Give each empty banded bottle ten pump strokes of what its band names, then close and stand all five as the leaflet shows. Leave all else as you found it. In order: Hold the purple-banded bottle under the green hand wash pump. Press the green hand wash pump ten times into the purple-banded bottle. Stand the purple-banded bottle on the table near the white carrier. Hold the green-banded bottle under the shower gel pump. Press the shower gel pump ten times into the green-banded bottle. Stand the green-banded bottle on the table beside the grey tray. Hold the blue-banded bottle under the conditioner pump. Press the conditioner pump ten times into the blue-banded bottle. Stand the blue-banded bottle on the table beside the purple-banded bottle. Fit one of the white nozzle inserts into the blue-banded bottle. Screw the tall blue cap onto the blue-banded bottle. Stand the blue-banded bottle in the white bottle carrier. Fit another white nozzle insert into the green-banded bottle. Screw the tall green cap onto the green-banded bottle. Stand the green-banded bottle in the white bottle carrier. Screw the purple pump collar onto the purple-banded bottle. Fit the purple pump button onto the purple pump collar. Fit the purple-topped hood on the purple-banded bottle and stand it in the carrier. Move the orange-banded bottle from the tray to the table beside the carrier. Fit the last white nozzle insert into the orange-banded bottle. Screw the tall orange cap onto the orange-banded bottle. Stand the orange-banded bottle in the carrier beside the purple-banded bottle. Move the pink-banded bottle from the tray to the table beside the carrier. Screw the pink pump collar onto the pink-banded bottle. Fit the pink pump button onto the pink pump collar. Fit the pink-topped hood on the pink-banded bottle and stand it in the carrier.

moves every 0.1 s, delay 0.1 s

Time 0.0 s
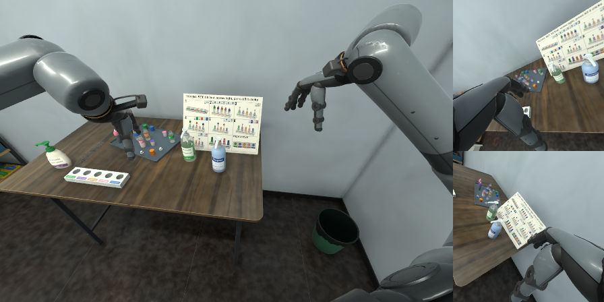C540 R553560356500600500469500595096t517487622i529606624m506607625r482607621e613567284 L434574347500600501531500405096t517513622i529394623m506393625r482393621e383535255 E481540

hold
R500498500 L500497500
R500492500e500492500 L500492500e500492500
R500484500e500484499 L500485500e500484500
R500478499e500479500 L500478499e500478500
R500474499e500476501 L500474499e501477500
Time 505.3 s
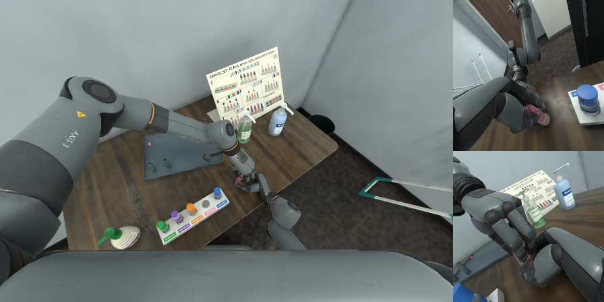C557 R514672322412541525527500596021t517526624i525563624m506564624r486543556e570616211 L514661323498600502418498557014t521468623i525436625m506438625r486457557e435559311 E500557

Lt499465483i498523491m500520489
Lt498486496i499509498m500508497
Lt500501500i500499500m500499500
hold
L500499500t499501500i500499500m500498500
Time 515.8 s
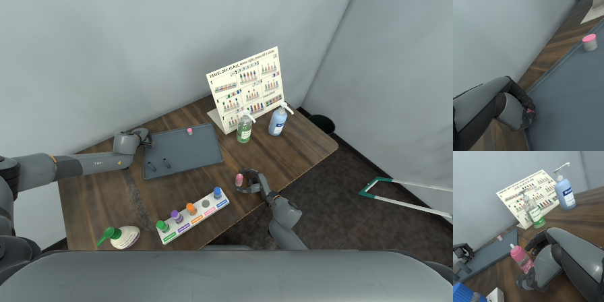C557 R515672322412541524526500596054t516511623i527582625m506582624r487540567e571616212 L405675374494599509516510402003t517465623i524446625m506445624r487459558e389573280 E500557

hold
hold
hold
hold
hold
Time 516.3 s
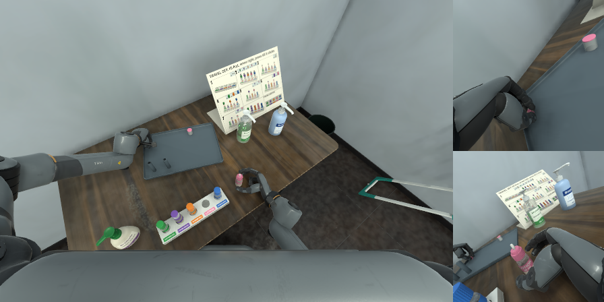C557 R515672322412541524526500596054t516511623i527582625m506582624r487540567e571616212 L405675374494599509516510402003t517465623i524446625m506445624r487458556e389573280 E500557

hold
hold
hold
hold
hold
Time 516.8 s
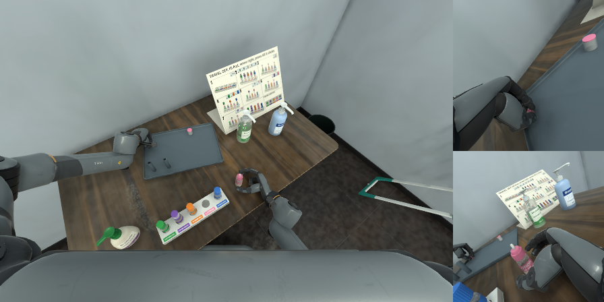C557 R515672322412541524526500596054t516511623i527582625m506582624r487540567e571616212 L405675374494599509516510402003t517465623i524446625m506445624r487458556e389573280 E500557

hold
hold
hold
hold
hold
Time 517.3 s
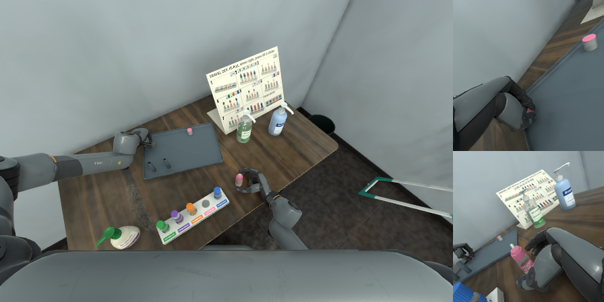C557 R515672322412541524526500596054t516511623i527582625m506582624r487540567e571616212 L405675374494599509516510402003t517465623i524446625m506445624r487458556e389573280 E500557

hold
hold
hold
hold
hold
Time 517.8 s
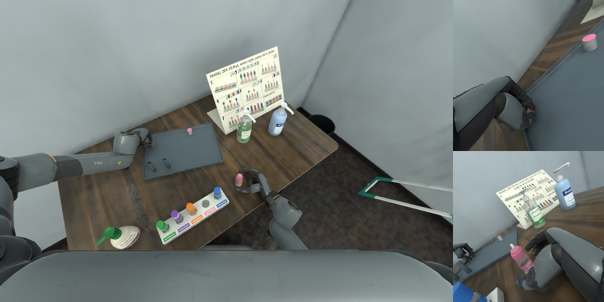C557 R515672322412541524526500596054t516511623i527582625m506582624r487540567e571616212 L405675374494599509516510402003t517465623i524446625m506445624r487458556e389573280 E500557

hold
hold
hold
hold
hold
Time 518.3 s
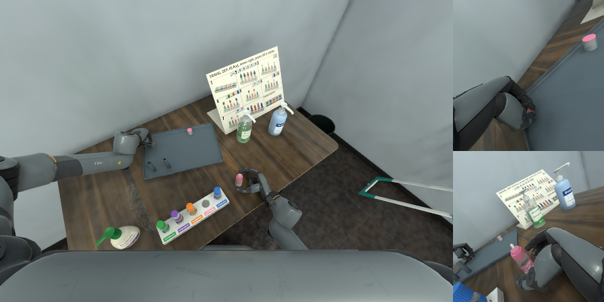C557 R515672322412541524526500596054t516511623i527582625m506582624r487540567e571616212 L405675374494599509516510402003t517465623i524446625m506445624r487458556e389573280 E500557

hold
hold
hold
hold
hold
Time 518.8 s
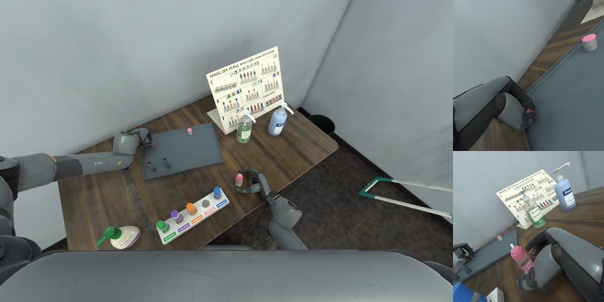C557 R515672322412541524526500596054t516511623i527582625m506582624r487540567e571616212 L405675374494599509516510402003t517465623i524446625m506445624r487458556e389573280 E500557

hold
hold
hold
hold
hold
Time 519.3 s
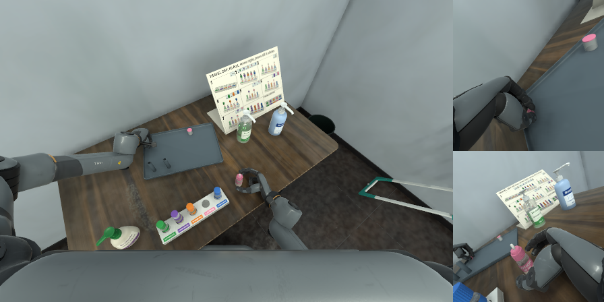C557 R515672322412541524526500596054t516511623i527582625m506582624r487540567e571616212 L405675374494599509516510402003t517465623i524446625m506445624r487458556e389573280 E500557

hold
hold
hold
hold
hold
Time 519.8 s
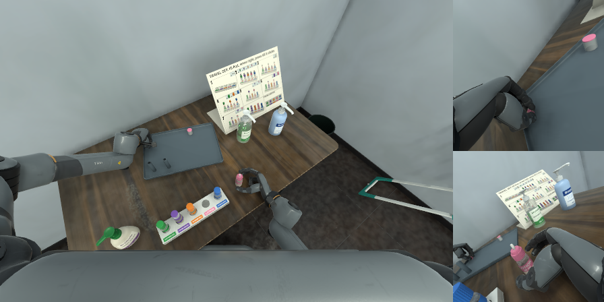C557 R515672322412541524526500596054t516511623i527582625m506582624r487540567e571616212 L405675374494599509516510402003t517465623i524446625m506445624r487458556e389573280 E500557

hold
hold
hold
hold
hold
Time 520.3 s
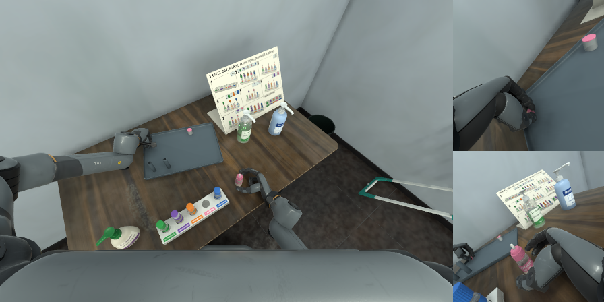C557 R515672322412541524526500596054t516511623i527582625m506582624r487540567e571616212 L405675374494599509516510402003t517465623i524446625m506445624r487458556e389573280 E500557

hold
hold
hold
hold
hold
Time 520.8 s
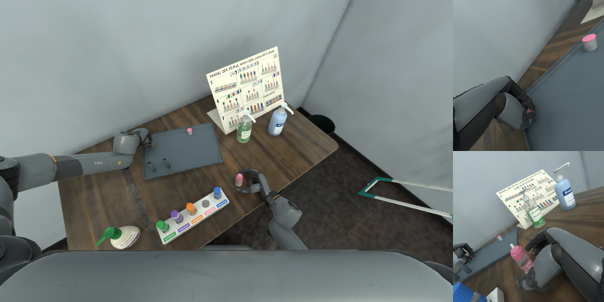C557 R515672322412541524526500596054t516511623i527582625m506582624r487540567e571616212 L405675374494599509516510402003t517465623i524446625m506445624r487458556e389573280 E500557

hold
hold
hold
hold
hold
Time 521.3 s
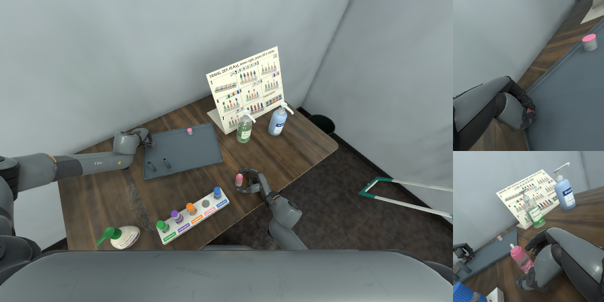C557 R515672322412541524526500596054t516511623i527582625m506582624r487540567e571616212 L405675374494599509516510402003t517465623i524446625m506445624r487458556e389573280 E500557

hold
Lt500489496i500507497m500505498r500499500
hold
L500498501
L499490500
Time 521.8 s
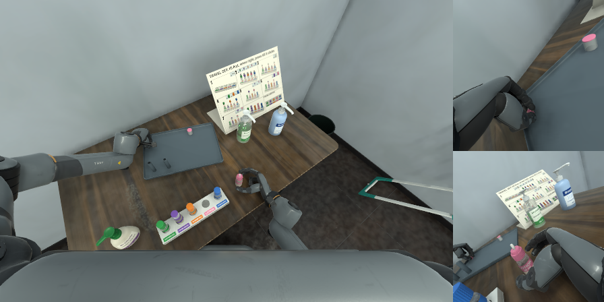C557 R515672322412541524526500596054t516511623i527582625m506582624r487540567e571616211 L405675374494599509516510402003t517465623i524446624m506444624r486457556e389573280 E500557

L502484500500502500500
L507484497500504500500e494484500
L517486492500506500500
L532489485500510500500
L545490479500513500500
